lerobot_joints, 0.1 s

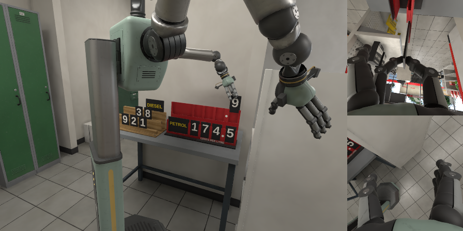R joints 17 142 -69 126 7 16 -158, 355 -565 381, 58 8 -81, 0 -99 -10, 126, tips 0 -75 145, 23 74 147, 0 74 147, -23 74 147. L joints 92 16 -97 55 -53 18 -9, 747 4 328, 24 -51 -83, 84 54 -9, 0, tips 0 8 144, 23 -79 145, 0 -7 146, -23 -88 140. Torso joints 889. Base. Camera -239 -831 529, 49 82 -28, 86 -50 4
{"right_j1.pos": 16.6, "right_j2.pos": 142.0, "right_j3.pos": -68.6, "right_j4.pos": 126.3, "right_j5.pos": 6.9, "right_j6.pos": 16.3, "right_j7.pos": -158.4, "right_grip.pos": 100, "right_thumb_x.pos": 0.0, "right_thumb_y.pos": -75.3, "right_thumb_z.pos": 145.1, "right_index_x.pos": 23.0, "right_index_y.pos": 73.6, "right_index_z.pos": 146.7, "right_middle_x.pos": 0.0, "right_middle_y.pos": 73.6, "right_middle_z.pos": 146.7, "right_ring_x.pos": -23.0, "right_ring_y.pos": 73.6, "right_ring_z.pos": 146.7, "left_j1.pos": 91.9, "left_j2.pos": 15.9, "left_j3.pos": -96.5, "left_j4.pos": 55.2, "left_j5.pos": -53.5, "left_j6.pos": 18.0, "left_j7.pos": -9.5, "left_grip.pos": 0, "left_thumb_x.pos": 0.0, "left_thumb_y.pos": 7.8, "left_thumb_z.pos": 144.0, "left_index_x.pos": 23.0, "left_index_y.pos": -78.6, "left_index_z.pos": 144.5, "left_middle_x.pos": 0.0, "left_middle_y.pos": -7.2, "left_middle_z.pos": 145.8, "left_ring_x.pos": -23.0, "left_ring_y.pos": -88.4, "left_ring_z.pos": 140.4, "t1.pos": 889.4, "forward.pos": 0.0, "left.pos": 0.0, "turn_left.pos": 0.0}

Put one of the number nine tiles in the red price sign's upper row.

{"right_j1.pos": 16.7, "right_j2.pos": 142.2, "right_j3.pos": -68.6, "right_j4.pos": 126.6, "right_j5.pos": 6.9, "right_j6.pos": 16.2, "right_j7.pos": -158.4, "right_grip.pos": 100, "right_thumb_x.pos": 0.0, "right_thumb_y.pos": -75.3, "right_thumb_z.pos": 145.1, "right_index_x.pos": 23.0, "right_index_y.pos": 73.6, "right_index_z.pos": 146.8, "right_middle_x.pos": 0.0, "right_middle_y.pos": 73.6, "right_middle_z.pos": 146.8, "right_ring_x.pos": -23.0, "right_ring_y.pos": 73.6, "right_ring_z.pos": 146.8, "left_j1.pos": 88.7, "left_j2.pos": 14.4, "left_j3.pos": -97.4, "left_j4.pos": 52.7, "left_j5.pos": -50.9, "left_j6.pos": 17.2, "left_j7.pos": -10.8, "left_grip.pos": 0, "left_thumb_x.pos": 0.0, "left_thumb_y.pos": -13.2, "left_thumb_z.pos": 132.3, "left_index_x.pos": 23.0, "left_index_y.pos": -78.2, "left_index_z.pos": 144.7, "left_middle_x.pos": 0.0, "left_middle_y.pos": 24.8, "left_middle_z.pos": 124.3, "left_ring_x.pos": -23.0, "left_ring_y.pos": -88.6, "left_ring_z.pos": 140.6, "t1.pos": 889.4, "forward.pos": 0.1, "left.pos": -0.1, "turn_left.pos": 0.0}
